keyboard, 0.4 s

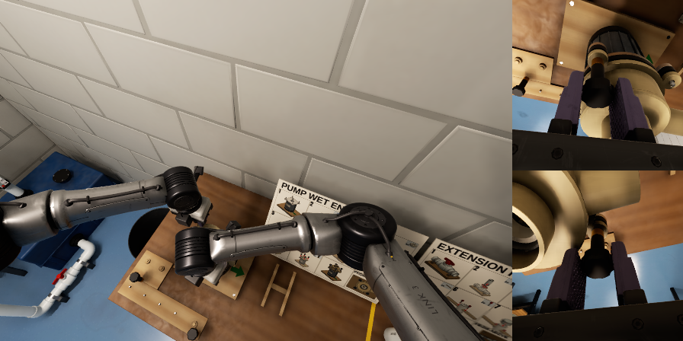R -117 635 117, 0 100 1, 87 0 -49, 28. L -168 636 254, 0 100 0, 95 0 -30, 29. Base. Camera 876, 0 84 54, 100 0 0

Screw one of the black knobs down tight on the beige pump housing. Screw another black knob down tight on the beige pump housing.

R> r1 e13 z15 L> e13 z15
